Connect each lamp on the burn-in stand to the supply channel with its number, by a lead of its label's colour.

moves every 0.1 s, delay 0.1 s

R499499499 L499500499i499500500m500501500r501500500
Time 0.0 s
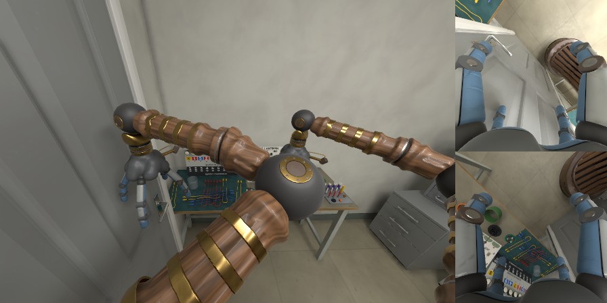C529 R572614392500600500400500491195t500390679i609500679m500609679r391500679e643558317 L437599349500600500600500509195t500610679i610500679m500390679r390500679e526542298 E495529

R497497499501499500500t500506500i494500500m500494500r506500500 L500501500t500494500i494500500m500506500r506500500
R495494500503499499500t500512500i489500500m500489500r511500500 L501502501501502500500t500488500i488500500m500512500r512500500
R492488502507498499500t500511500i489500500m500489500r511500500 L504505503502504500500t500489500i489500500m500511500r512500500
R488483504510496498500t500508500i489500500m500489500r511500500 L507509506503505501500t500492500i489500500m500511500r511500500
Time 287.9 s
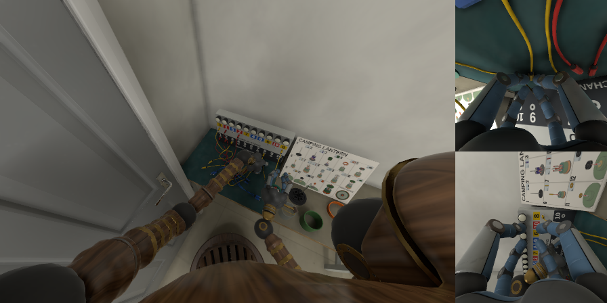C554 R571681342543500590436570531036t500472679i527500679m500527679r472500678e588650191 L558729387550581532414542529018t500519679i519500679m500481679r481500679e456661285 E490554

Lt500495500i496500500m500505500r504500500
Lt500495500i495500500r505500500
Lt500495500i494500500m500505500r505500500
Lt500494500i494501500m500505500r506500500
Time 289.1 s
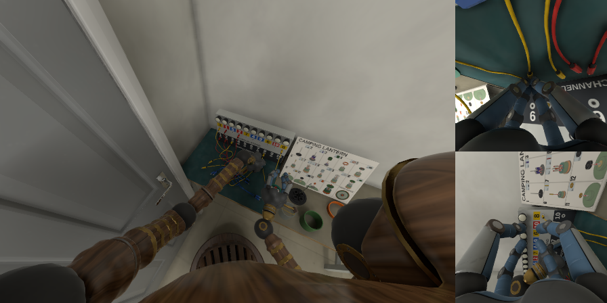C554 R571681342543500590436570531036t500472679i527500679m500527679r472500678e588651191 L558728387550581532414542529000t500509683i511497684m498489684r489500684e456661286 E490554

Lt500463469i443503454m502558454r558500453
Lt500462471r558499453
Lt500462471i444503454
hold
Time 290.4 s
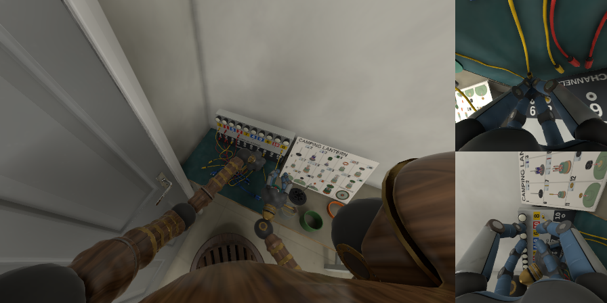C554 R571681342543500590436570531036t500472679i527500679m500527679r472500678e588650191 L558724386550581532414542529000t500510681i508497683m497492683r490502684e455661285 E490554

hold
hold
hold
L497496499
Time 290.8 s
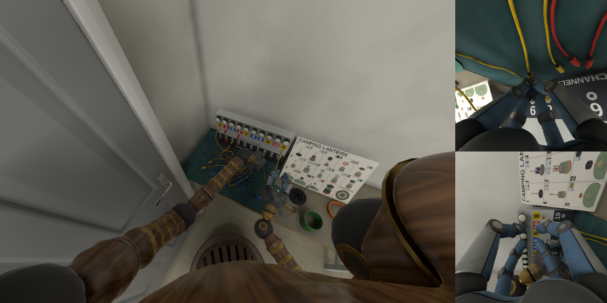C554 R571681342543500590436570531036t500472679i527500679m500527679r472500678e588650191 L558724386550581532414542529000t500510681i508497683m497492683r490502684e455661285 E490554

L495493500
L491488499499500500500
L488484498498499499500
L484480496496498498500
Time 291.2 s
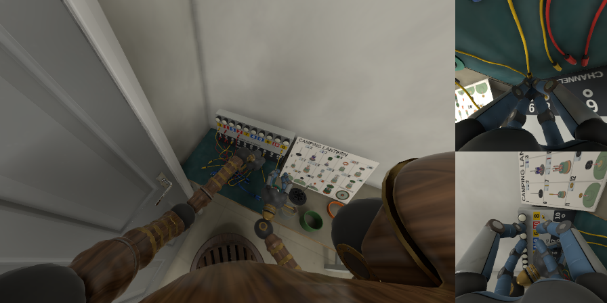C554 R571681342543500590436570531036t500472679i527500679m500527679r472500678e588650191 L556721386550581531414542529000t500510681i508497683m497492683r490502684e454662285 E490554

L482477493493497496500
L480475490490495494500
R498499499 L480475489488493493500
R494500500 L482476489486493493500
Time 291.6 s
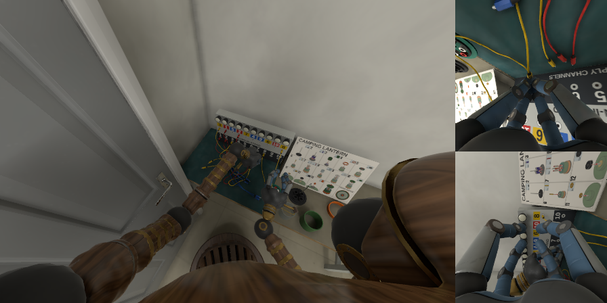C554 R571681342543500590436570531036t500472679i527500679m500527679r472500678e588650191 L549712384553581526415549520000t500510681i508497683m497492683r490502684e450664281 E490554

R487501502 L484478490485493493500
R477502506 L486480492485493492500
R468503508500501500500 L489482494485493492500
R459504511 L491483495484493492500
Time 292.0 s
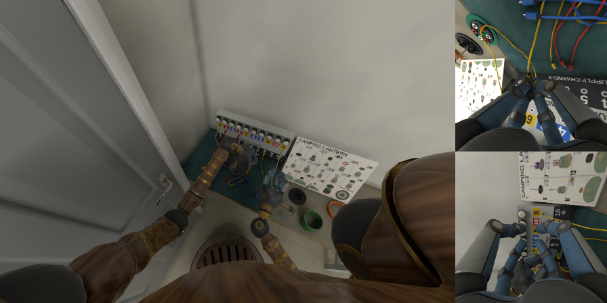C554 R565682344543500590436570531036t500472679i527500679m500527679r472500678e585653194 L542702380560579516420561498000t500510681i508497683m497492683r490502684e448665280 E490554

R453505512500501500500 L492484496485493492500
R451505513500501500500 L493484497485493492500
R452505513500501500500 L493484497485493492500
R458504511 L493486497487494493500
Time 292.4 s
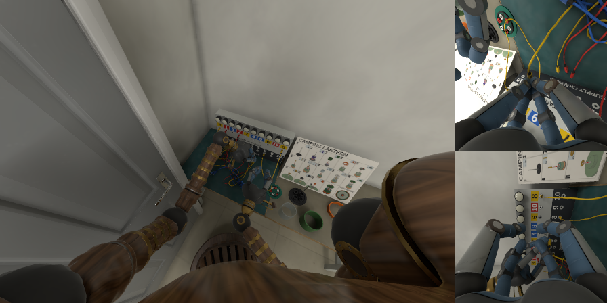C554 R546684349545499589437570532036t500472679i527500679m500527679r472500678e576662205 L539695378568573506430567475000t500510681i508497683m497492683r490502684e447664282 E490554

R465503509 L494489497490495494500
R475502506 L497492497493496495500
R484501503500500500500 L498495497495497497500
R492500501 L499497498497499499500
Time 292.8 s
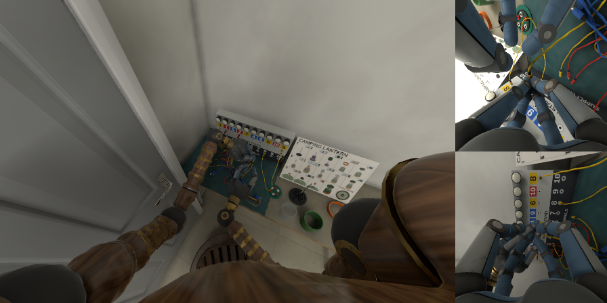C554 R531686353546499589437570533036t500472679i527500679m500527679r472500678e569668216 L537690376574567501439568459000t500510681i508498683m497492683r490502684e446664282 E490554

hold
hold
hold
R502499503497502502500
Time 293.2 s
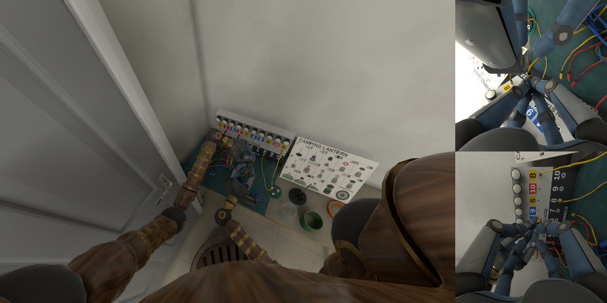C554 R529686354546499589437571533036t500472679i527500679m500527679r472500678e568669218 L537690376575566499440567456000t500510681i508498683m497492683r490502684e446664282 E490554

R503498508493504504500
R505497514490506505500
R507498517489507506500m500499500
R508502518491505505500t500504499i494500498m500494498r505500498
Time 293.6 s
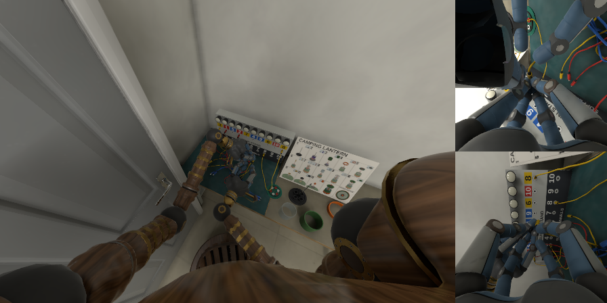C554 R530686357551510586436570530036t500472679i527500679m500527679r472500678e565670221 L537690376575567499440567456000t500510681i508498683m497492683r490502684e446664282 E490554

R508507516494503503500t500502500i498500500m500498500r501500500
R509509513t500504500i497500500m500497500r503500501
R509508511499501501500t500499500i500500501m500499500r498500501
R508506508t500507497i489500495m500488495r509499496 L499499498
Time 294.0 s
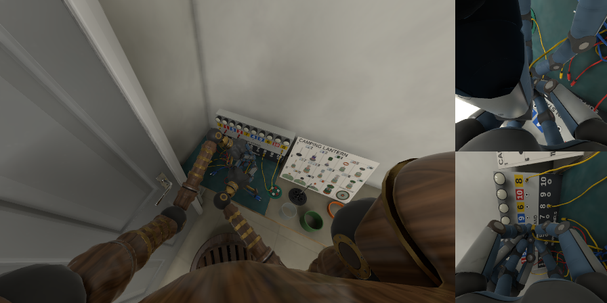C554 R534690364554520581434570527030t500475678i525500678m500524679r476501677e561672226 L537690376575567499440567456000t500510681i508497683m497492683r490502684e446664282 E490554

R505503506t500501500i499500500m500499500r500498501
R503501503t500504498i493500497m500494497r505498498
Rt500510495i485500492m500485492r514499493
Rt500501502i500500502m500500502r498499503
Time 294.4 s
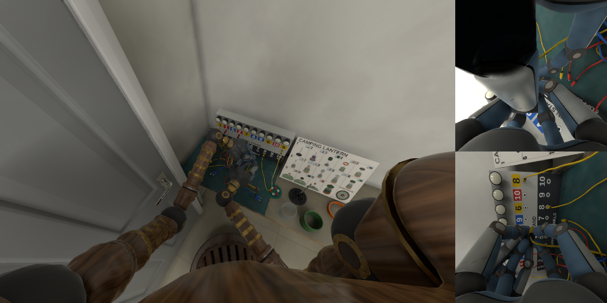C554 R536691367554521581433570527021t500478677i520500677m500519677r481501675e561672227 L538690376575567500440567456000t500510681i508497683m497492683r490502684e446664282 E490554

Ri504500505m500504505r496499505
R501499499500500500500t500498504i510500505m500504505r495499505
R501499500t500503501m500498502r498499504
Rt500505500m500495500r500499502
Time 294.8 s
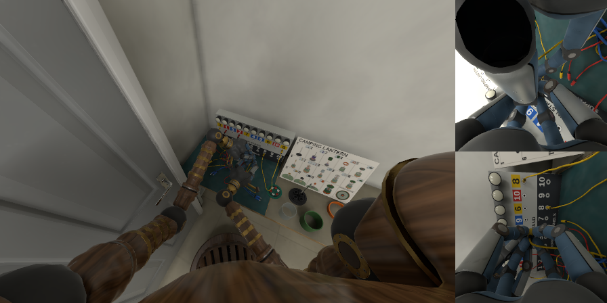C554 R536692367554521581434570527017t500480679i519500679m500517679r484501676e561672227 L537689376575567500440567456000t500510681i508497683m497492683r490502684e446664282 E490554

Rt500505500i502500500m500494500r501499502
Rt500505500m500494500r502499502 L499499498
Rt500500499m500494500
Rt500506496i492500496m500491494r505499497
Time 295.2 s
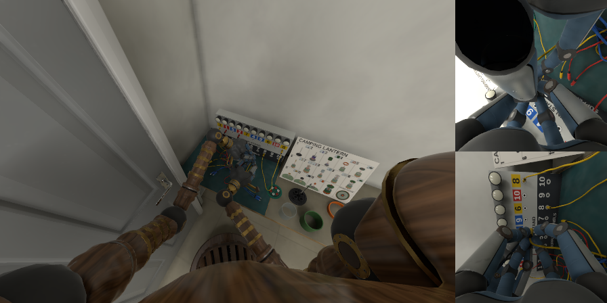C554 R536692367554521581434570527008t500485680i523500679m500512680r487501678e561672227 L537690376575567500440567456000t500510681i508497683m497492683r490502684e446664282 E490554

Rt500514491i480500490m500480486r516499489
Rt500521487i472500482m499471477r525500481
Ri479500487m499472480r521499485
Rt500515491i487500492m499479486r515499490
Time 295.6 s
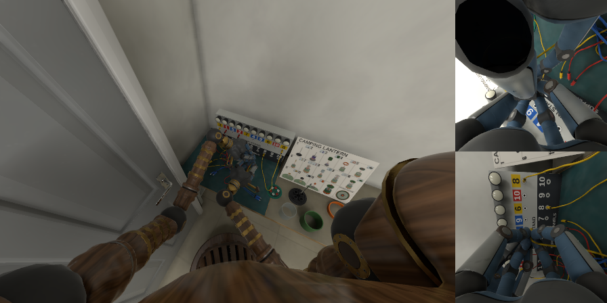C554 R536692368554521581433570527002t500487678i512500674m501509677r492501675e561672227 L537690376575567500440567456000t500509681i508497683m497492683r490502684e446664282 E490554

Rm499480486
Rt500516490i486500491m499479485r516499489
Rt500517490i485500490m499477484r517499488
Rt500518489i484500489m499476483r518499487
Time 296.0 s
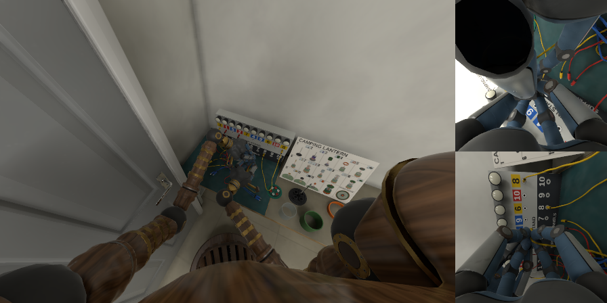C554 R536692368554521581433570527001t500487678i512500674m501508677r492501675e561672227 L537690376575566500440567456000t500509681i508497683m497492683r490502684e446664282 E490554

Rt500519488i483500488m499475482r519499486
Ri482500487m499474481r520499485
Rt500520487i481500487r521499484
Rm499473480
Lt500466475i449503460m503551460r553498459
Lt500483486i472503479m503528479r529498480
Lt500504496i503503495m503499493r501498492
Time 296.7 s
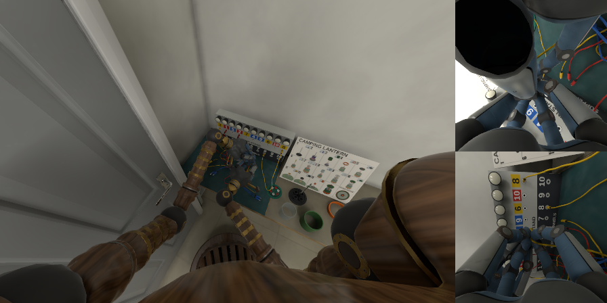C554 R536692368554521581433570527001t500487678i512500674m501507677r493501674e561672227 L537690376575566500440567456000t500510681i509498683m497492683r490502684e446664282 E490554

Lt500514500i515502498m502488496r490498495
Lt500510499i510502496r490498496
Rt500518488i483500489m499476483r518499487
Rt500520488i482500488m499475482r520499486 Li507502501
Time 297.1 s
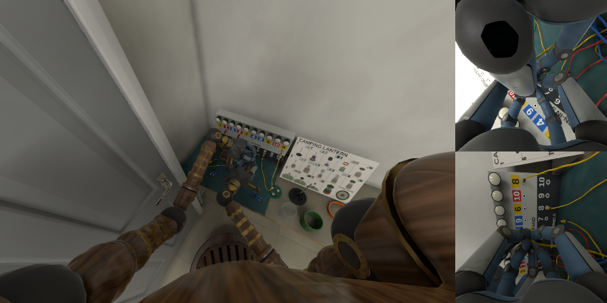C554 R536692368555521581433570527000t500487678i512500674m501507676r493501674e561672227 L537689376575566500440567456019t500521679i516498677m500482679r482500678e446664282 E490554

Rt500521486i480500486m499473480r521499484 Li507503502
Lt500500501i508503503
hold
L499499498i508504503
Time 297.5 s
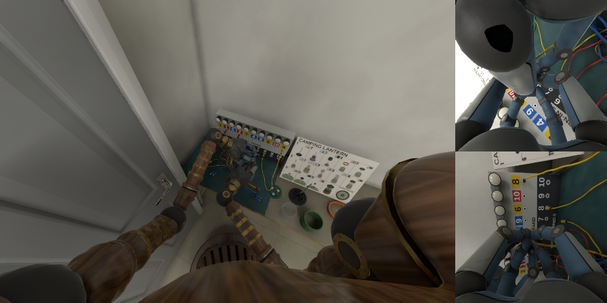C554 R536692367555521581433570527000t500487678i512500674m501507676r493501674e561672227 L537689376575566500440567456022t500521679i518498677m500480679r479500678e446664282 E490554

L496496498i508504504
L492492498501500500500i508504504
L487487499501500501500i508504504
L484484501503499504500t500499499i505504502
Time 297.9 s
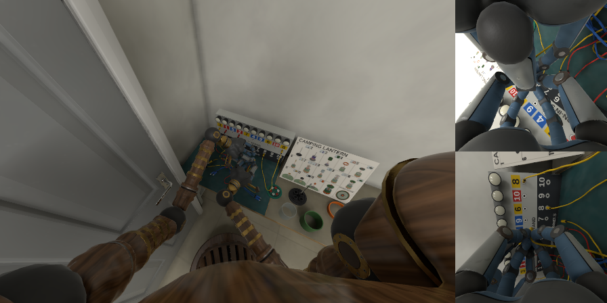C554 R536692368555521581434570527000t500488678i512501674m501507676r493501674e561672227 L534687376574567500440567456022t500521679i523501680m500480679r479500678e445664282 E490554

Rt500515491i487499492m499480487r514499491 L483482503506499507500i500501500
Rt500514492i489499493m499482488r513499492 L485482505507498510500t500499500i497500499
L486481507509498512500i496500498
Rr513499491 L487482508510498514500t500499499i493498497m500504498r502500499
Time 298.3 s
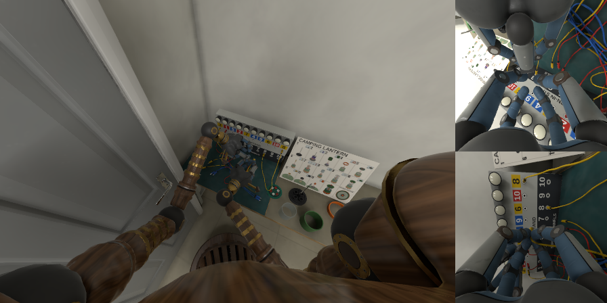C554 R536692368555521581434570527001t500487678i512500674m501507677r492501675e561672228 L527680379566575508433563461021t500520679i525502681m500480679r479500678e444664282 E490554

L487482508510497514500t500494497i487498494m500511495r510500496
R502499500 L487482507510497513500t500500501i497498499m501500500r501500500
R507499503502498499500 L487483507510497512500t500501501i501499501
R514500508504497498500 L490486505508498510500r496500502
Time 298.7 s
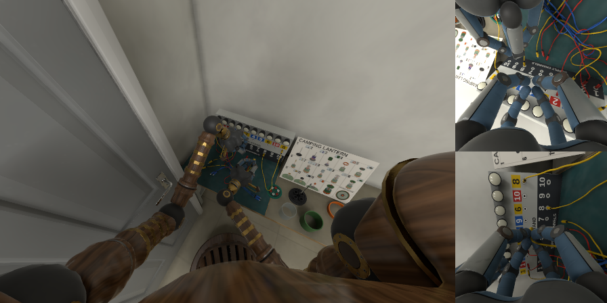C554 R537691368554520581434570527001t500487678i512500674m501507677r493501675e561672227 L520672383549584523423554467014t500518678i517500677m500484677r484500677e444662285 E490554

R520500513506495497500 L494491503505499508500t500501500m500498501
R527500518508494496500 L497495501503499505500r499500501
R531502522509493495500t500517489i485500490m499478485r516499488 L499497500
R530503525508494496500t500519488i482500488m499475483r519499486
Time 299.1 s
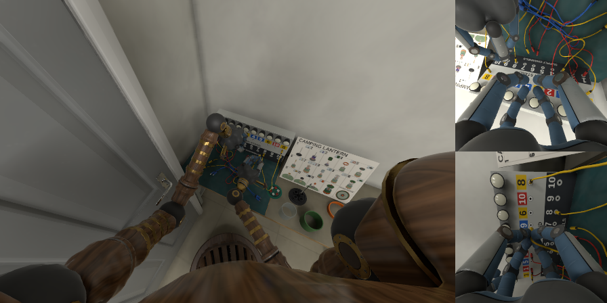C554 R547691376549509587435570529001t500487678i512500674m501507677r493501675e563671225 L518669385540587530418548469019t500519679i519500678m500481679r481500679e445661287 E490554

R526505526506495497500t500521486i480500486m499473480r522499484
R520506524504497498500
R514506520r521499484
R508505515500499500500t500519488i483500488m498476483r518499487
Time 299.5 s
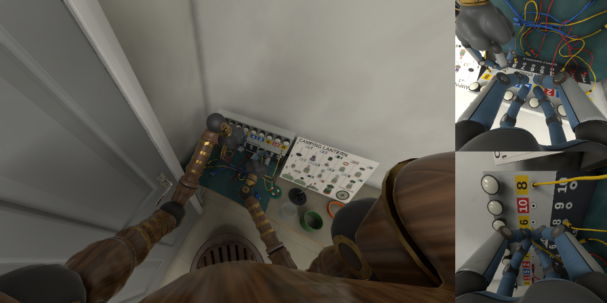C554 R557694387544500590436571531000t500487678i512500674m502507676r493501674e564672228 L518669385540587530418548469019t500519679i519500678m500481679r480500679e444661287 E490554

R505503510t500515491i488500492m498481487r513499491
R503502505
hold
hold
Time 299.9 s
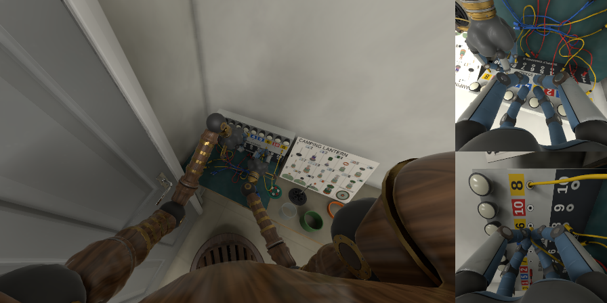C554 R560696391543501590436570531001t500487678i512500674m502507677r493501674e564673232 L518669385540587530418548469019t500519679i519500678m500481679r480500679e445661287 E490554

hold
hold
hold
hold
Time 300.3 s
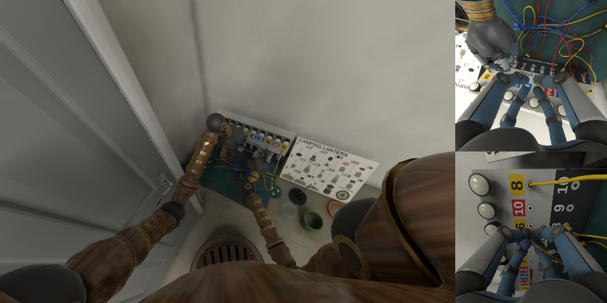C554 R560696391543501590436570530001t500487678i512500674m501507677r493501674e564673232 L518669385540587530418548469019t500519679i519500678m500481679r480500679e445661287 E490554

hold
hold
hold
hold
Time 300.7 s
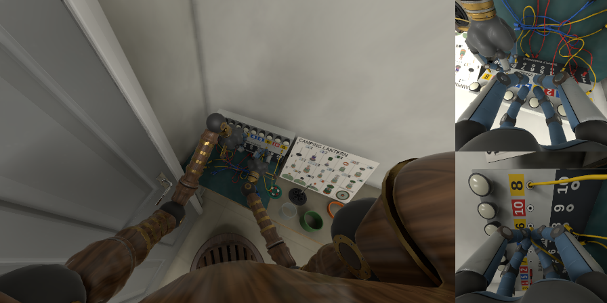C554 R560696391543501590436570530001t500487678i512500674m501507677r493501674e564673232 L518669385540587530418548469019t500519679i519500678m500481679r480500679e444661287 E490554

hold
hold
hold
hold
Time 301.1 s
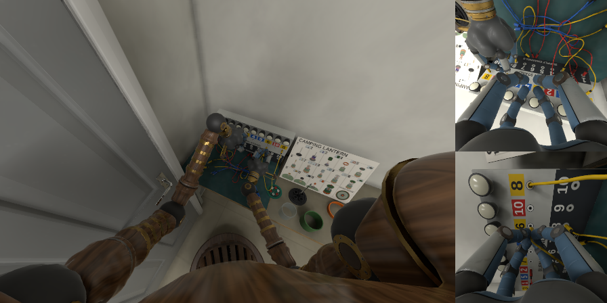C554 R560696391543501590436570530000t500487678i512500674m501507677r493501674e564673232 L518669385540587530418548469019t500519679i519500678m500481679r480500679e445661287 E490554

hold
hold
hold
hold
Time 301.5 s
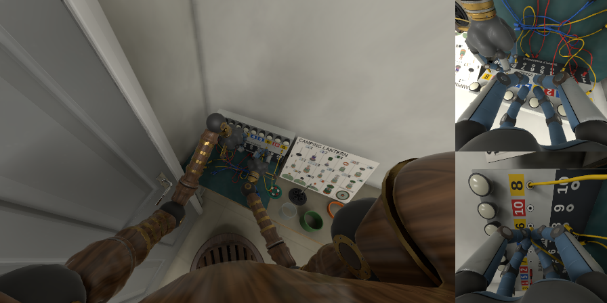C554 R560696391543501590436570530000t500487678i512500674m501507677r493501674e564673232 L518669385540587530418548469019t500519679i519500678m500481679r480500679e445661287 E490554

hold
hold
R500498503
R500497506
R501497507
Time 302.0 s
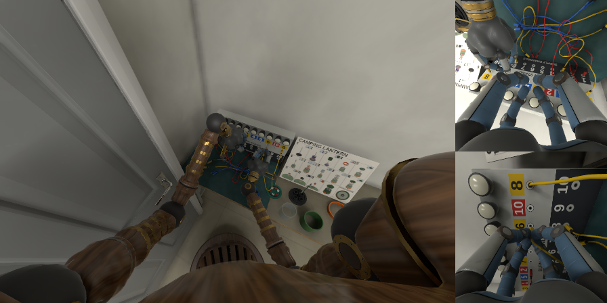C554 R560695392543501590436570530001t500487678i512500674m502507677r493501674e563673232 L518669385540587530418548469019t500519679i519500678m500481679r480500679e444661287 E490554

R502498507
R503499506
R504499505
R505499505t500516490i486499491m499480486r515499490
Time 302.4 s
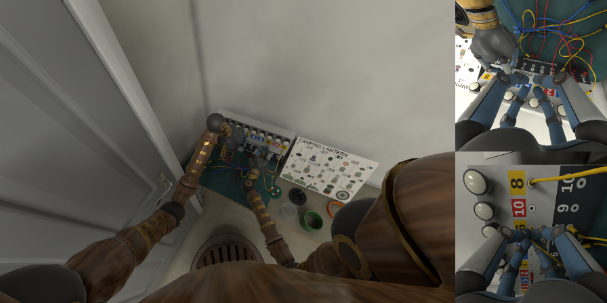C554 R561695395544501590436570531000t500487678i512501674m501507677r493501674e563673235 L518669385540587530418548469019t500519679i519500678m500481679r480500679e445661287 E490554

R505498507t500518489i484499489m499477484r518499488
R506498508t500520487i481500487m499474481r520499485
R506498507t500521486i480500486m498473480r521499484
R506497506
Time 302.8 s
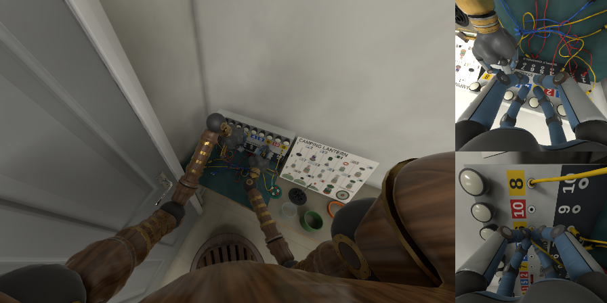C554 R562695397543501590436571530000t500487678i512500674m502507676r493501674e563674237 L518669385540587530418549469019t500519679i519500678m500481679r480500679e445661287 E490554

hold
hold
hold
hold
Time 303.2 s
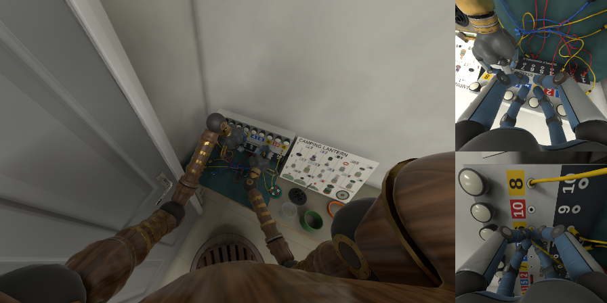C554 R562695398543501590436571530000t500488678i512501674m502507676r493501674e563674237 L518669386540587530418549469019t500519679i519500678m500481679r480500679e445661287 E490554

hold
hold
hold
hold
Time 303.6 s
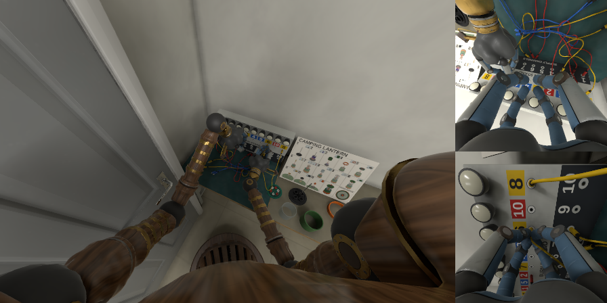C554 R562695398543501590436571530000t500488678i512501674m502507676r493501674e563674237 L518669386540587530418549469019t500519679i519500678m500481679r480500679e445661287 E490554

hold
R503498503
R500498500
R499499499
R499499498t500520487m498474481
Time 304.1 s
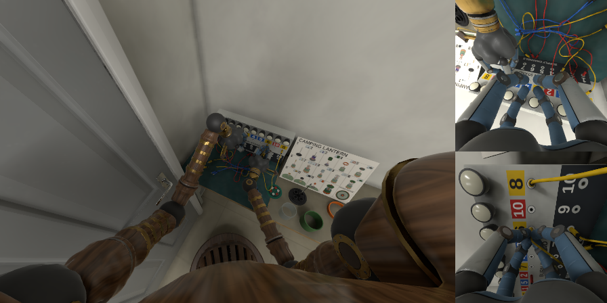C554 R562695397543501590436570530000t500487678i512501674m502507676r493501674e563674236 L518669385540587530418548469019t500519679i519500678m500481679r480500679e445661287 E490554

Rt500514491i487499492m498483488r513499491
R499498498t500500497i500499500m498501497r497499500 L499499498
Rt500491500i510499504m498514502r486499504
Rt500490501i511499505m499516503r484499505
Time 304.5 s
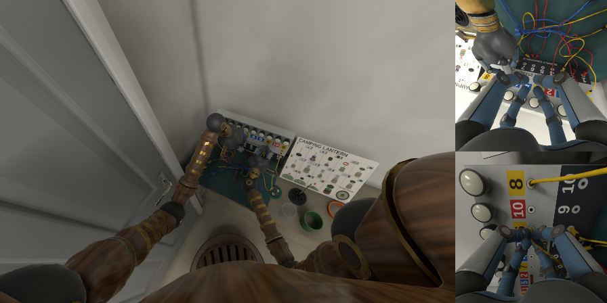C554 R562695396543501590436570530003t500486677i513501675m500509675r491501674e563674236 L518669385540587530418548469019t500519679i519500678m500481679r480500679e444661286 E490554

Ri511499505m500515504r487499504
Rt500497501i504500502m500506502r494500502
Rr499500500
Rm500499500
R497498495
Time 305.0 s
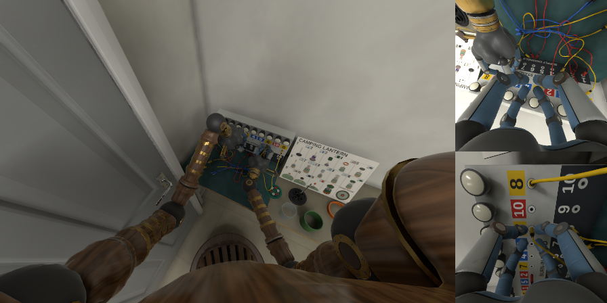C554 R561695396543501590436570530027t500477679i523500679m500524679r477500679e563674236 L518669385540587530418548469019t500519679i519500678m500481679r480500679e444661287 E490554

R495497490t500501500
R492493483
R490490479
R491490480
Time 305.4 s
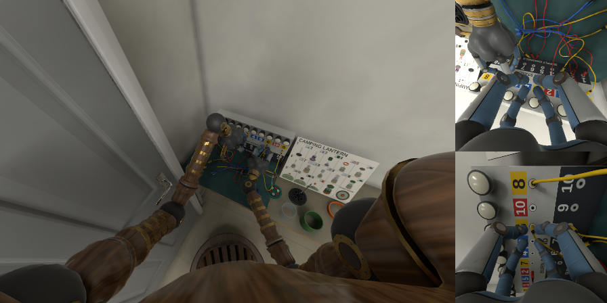C554 R559693392543501590436570530026t500477679i523500679m500523679r477500679e563673232 L518669385540587530418548469019t500519679i519500678m500481679r480500679e444661286 E490554

R493491484t500498500i501500499m500502500r498500500
R494494487
R495496487t500497500i502500500m500503500r498500500
R494497480i503500500r498500500
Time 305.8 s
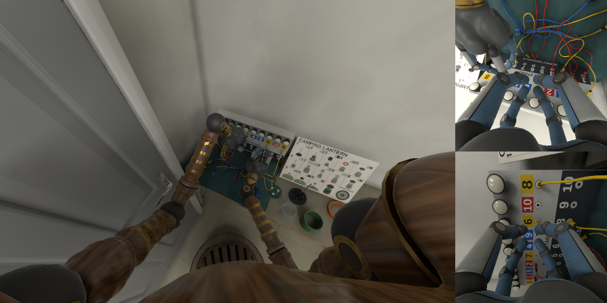C554 R556690385543501590436570530028t500476679i524500678m500524679r476500679e565672227 L518669385540587530418548469019t500519679i519500678m500481679r480500679e444661287 E490554

R492495473t500497500i503500500m500503500r497500500
R490494464i503500500e504492475
R491493459
R496493459501500499500
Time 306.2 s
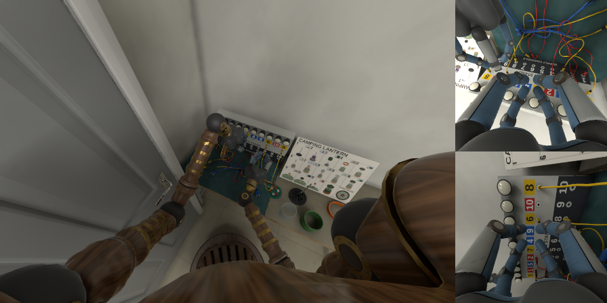C554 R553688374543501590436570530034t500473679i527500679m500527679r473500679e567669218 L518669385540587530418548469019t500519679i519500678m500481679r480500679e444661287 E490554

R503492461
R513492463
R521492466
R528493469
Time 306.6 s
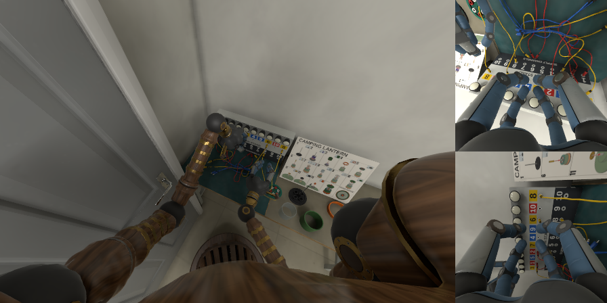C554 R555685357543501590436571530036t500472679i528500679m500527679r473500679e573662204 L518669385540587530418548469019t500519679i519500678m500481679r480500679e445661287 E490554

R532492472
R530493476
R524495480
R517496485
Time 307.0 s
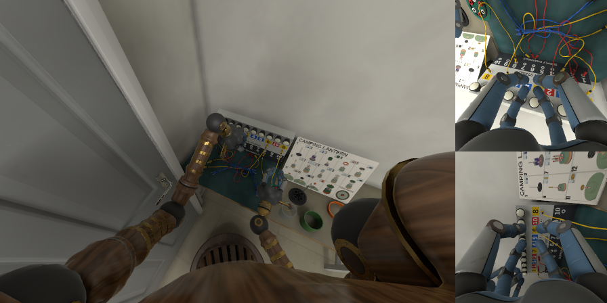C554 R568682345543500590436571530036t500472679i528500679m500528679r473500679e580653191 L517669385540587530418548469019t500519679i519500678m500481679r480500679e444661287 E490554

R511497490
R505498495
hold
hold
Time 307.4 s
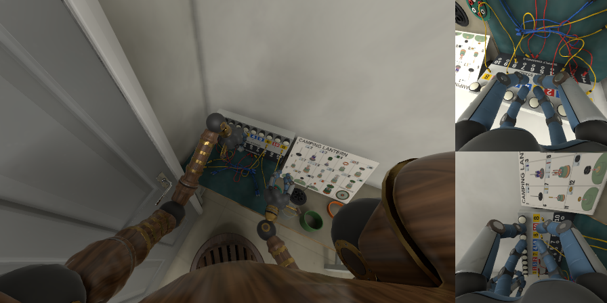C554 R574681341543500590436571530036t500472679i528500679m500528679r473500679e584648187 L517669386540587530418548469019t500519679i519500678m500481679r480500679e444661287 E490554

L499505495500500501500t500498500i499500500m500502500r502500500
L499513491500501503500t500495497i492500496m500508496r509500495
L499523486499501505500t500499500i499500500m500502500r502500500
L499531482499500507500t500497498i495500497m500505497r506500497
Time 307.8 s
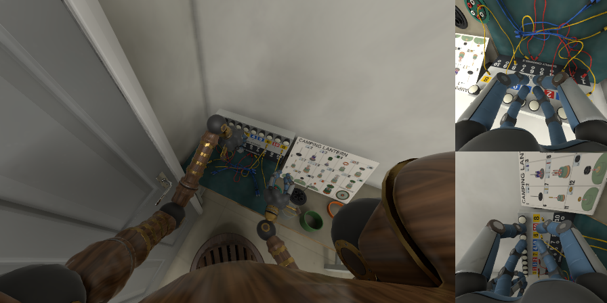C554 R574681341543500590436571531036t500472679i528500679m500528679r473500679e583649187 L517672384538588529417547469014t500517678i517500678m500483678r483500678e444662285 E490554

L500537479499500508500t500488494i484500490m500517490r517500490
L499540477498501509500t500498502i499500502m500502502r502500502
L499541476498501509500t500501503r498500504
L498541477499501509500t500499502i501500503m500500503r500500503
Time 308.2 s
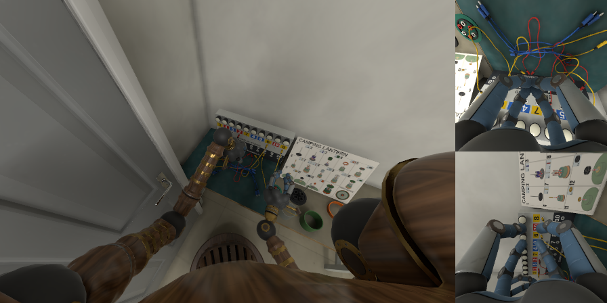C554 R573681341543500590436571531036t500472679i528500679m500528679r473500679e583649187 L517688375528592527412536469004t500513677i512500676m500488676r489500676e445666277 E490554

L499542477499501509500t500495500i497500501m500505500r504500500
L499542479498500508500t500495500i495500500m500506500r506500500
L499543483499500507500t500494499i494500499m500507499r506500499
L499543487500500505500t500494499i493500499
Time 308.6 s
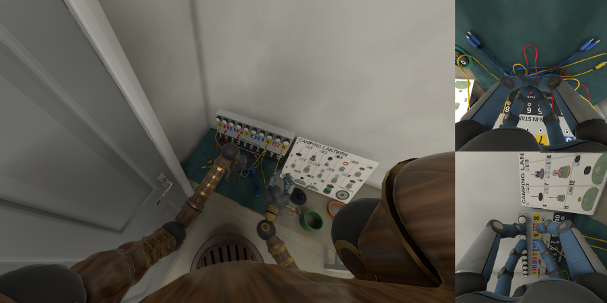C554 R573681341543500590436571531036t500472679i528500679m500528679r473500679e583649187 L516707366516596524408523469004t500512680i513500680m500488681r488500680e446669268 E490554

L499539492t500494497i493500496m499509495r508500495
L499534495500500501500t500493496i491500495m500510494r510500495
L499525498t500493496m500510495
L499516499
